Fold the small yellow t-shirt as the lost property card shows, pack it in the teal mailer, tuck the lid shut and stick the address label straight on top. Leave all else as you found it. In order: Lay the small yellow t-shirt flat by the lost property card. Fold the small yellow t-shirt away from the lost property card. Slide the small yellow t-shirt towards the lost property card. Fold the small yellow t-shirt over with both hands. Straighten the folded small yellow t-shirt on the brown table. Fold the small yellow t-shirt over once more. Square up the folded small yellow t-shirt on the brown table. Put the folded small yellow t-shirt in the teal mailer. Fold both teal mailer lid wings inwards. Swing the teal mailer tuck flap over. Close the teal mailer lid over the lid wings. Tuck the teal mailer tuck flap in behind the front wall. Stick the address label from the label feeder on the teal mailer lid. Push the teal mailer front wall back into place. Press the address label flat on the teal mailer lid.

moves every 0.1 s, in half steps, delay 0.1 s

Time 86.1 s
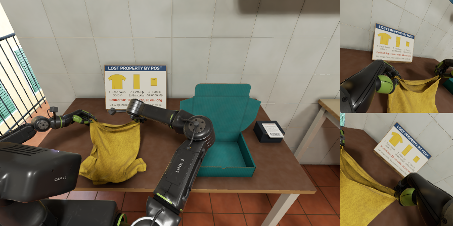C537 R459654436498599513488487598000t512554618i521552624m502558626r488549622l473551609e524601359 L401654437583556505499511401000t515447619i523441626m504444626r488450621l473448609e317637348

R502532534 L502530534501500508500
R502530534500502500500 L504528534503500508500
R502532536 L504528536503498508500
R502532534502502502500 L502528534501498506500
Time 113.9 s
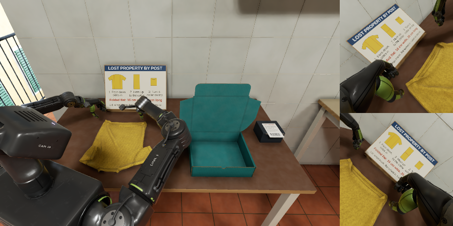C537 R460664466496597522481477596034t515522624i521571626m504571625r488572622l473574609e507612368 L394672480515598514453519414043t515482624i521424625m504424625r487423621l472422609e316626404

R523494437492492499500 L534520496506512503500
R523494435492490499500 L534518494506514501500
R523496437492490499500 L530518495508514501500
R523498437492492497500 L524518495508512501500
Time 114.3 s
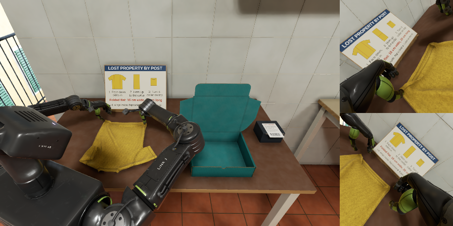C537 R465663453495598517475482595034t515522624i521571626m504571625r488572622l473574609e517609361 L401677480515597517444522420043t515482624i521424625m504424625r487423621l472422609e319628406

R521498435492490497500t500501500i500499500r500499500l500499500 L520516498506510501500
R521500435492490497500m500499500 L516514498502506502500
R521506437492490497500i500498500 L516514498
R521510437492490497500i500499500 L514512498
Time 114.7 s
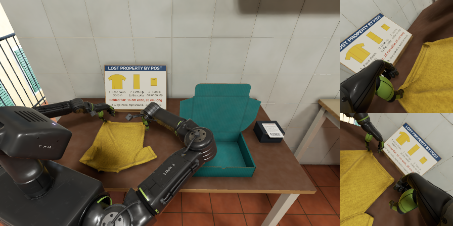C537 R469664439497599511468488594032t515523624i521570626m504571625r488571622l473573609e525608352 L405681480515597519439524424043t515482624i521424625m504424625r487423621l472422609e321629408

R519514437492490497500t500501500l500499500e528498463 L512512499
R519518439492490497500e524498465 L510512499
R519520439492490497500i500499500r500499500 L510510497
R518520444492492497500i500500499m500499500 L508508497
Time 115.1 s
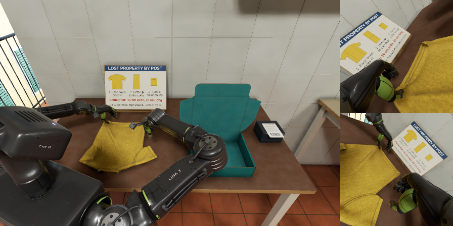C537 R474667426498600506461494592031t516524624i521569626m504570625r488571622l473572609e532608344 L407684480515597518439524424043t515482624i521424625m504424625r487423621l472422609e323631409

R515518450492494499500i500500499 L506506499
R510516463494494499500i500501500 L502504500
R507512473496494498500 L500502498
R504506483
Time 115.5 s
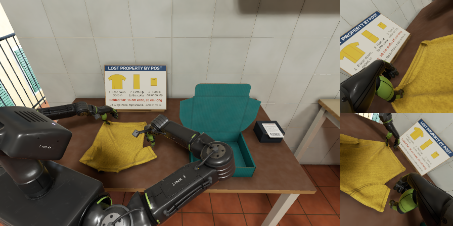C537 R477671417500600501456499590031t516524624i521570625m504569625r488570622l473572609e536609338 L408686480515597519439524424043t515482624i521424625m504424625r487423621l472422609e324632410

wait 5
L502496498
hold
hold
hold
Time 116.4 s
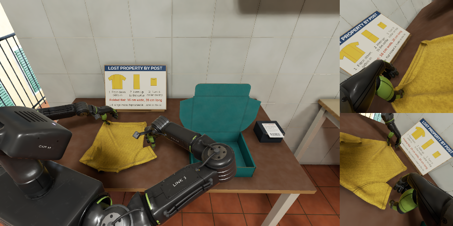C537 R477672415500600500456500590031t516524624i521570625m504569625r488570622l473572609e537610337 L408686480515597519439524424043t515482624i521424625m504424625r487423621l472422609e324632410

L506498499
L512496503
L519496506
L521496508
L525498505
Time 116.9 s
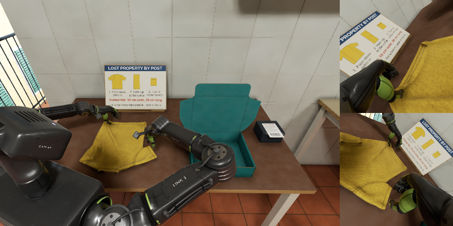C537 R477672415500600500456500590031t516524624i521570625m504569625r488570622l473572609e537610337 L410686481515597519439524424043t515482624i521424625m504424625r487423621l472422609e326632411

L525498505502500500500e526494515
L528496503e524492513
L527494503e523498511
L527496503
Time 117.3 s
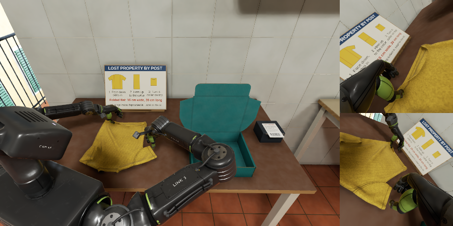C537 R477672415500600500456500590031t516524624i521570625m504569625r488570622l473572609e537610337 L415686483515597519439524424043t515482624i521424625m504424625r487423621l472422609e331631414

L527498503
L528500501
L528498499
L528496497
